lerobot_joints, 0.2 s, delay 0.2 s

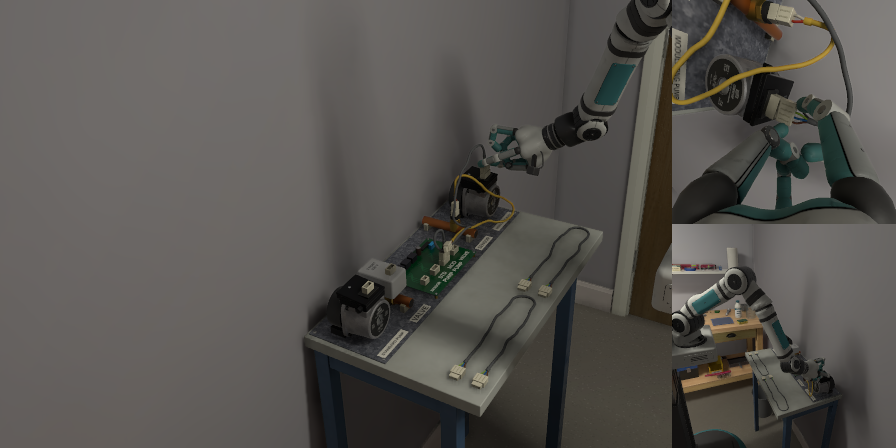R joints 41 48 105 -71 -46 70, 655 -284 150, 84 18 -51, 51 -55 66, 39, tips 0 28 100, 31 -4 152, 16 22 108, -16 22 108, -5 4 142. Torso joints 805. Base. Camera -16 1241 1010, 52 -68 -52, -82 -56 -9
{"j1.pos": 40.6, "j2.pos": 47.7, "j3.pos": 105.5, "j4.pos": -70.7, "j5.pos": -46.3, "j6.pos": 69.9, "grip.pos": 25, "thumb_x.pos": 0.0, "thumb_y.pos": 27.9, "thumb_z.pos": 99.8, "index_x.pos": 31.1, "index_y.pos": -4.5, "index_z.pos": 152.3, "middle_x.pos": 16.2, "middle_y.pos": 22.0, "middle_z.pos": 108.2, "ring_x.pos": -16.0, "ring_y.pos": 22.1, "ring_z.pos": 108.1, "little_x.pos": -5.4, "little_y.pos": 4.3, "little_z.pos": 142.0, "t1.pos": 805.5, "forward.pos": 0.0, "left.pos": 0.0, "turn_left.pos": 0.0}

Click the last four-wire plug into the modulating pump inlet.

{"j1.pos": 42.3, "j2.pos": 50.5, "j3.pos": 102.7, "j4.pos": -75.3, "j5.pos": -49.4, "j6.pos": 77.3, "grip.pos": 25, "thumb_x.pos": 0.0, "thumb_y.pos": 27.9, "thumb_z.pos": 99.9, "index_x.pos": 13.4, "index_y.pos": -5.2, "index_z.pos": 146.9, "middle_x.pos": 16.1, "middle_y.pos": 21.8, "middle_z.pos": 108.8, "ring_x.pos": -16.0, "ring_y.pos": 21.9, "ring_z.pos": 108.9, "little_x.pos": -0.6, "little_y.pos": -1.1, "little_z.pos": 140.5, "t1.pos": 805.2, "forward.pos": -0.1, "left.pos": 0.2, "turn_left.pos": 0.0}
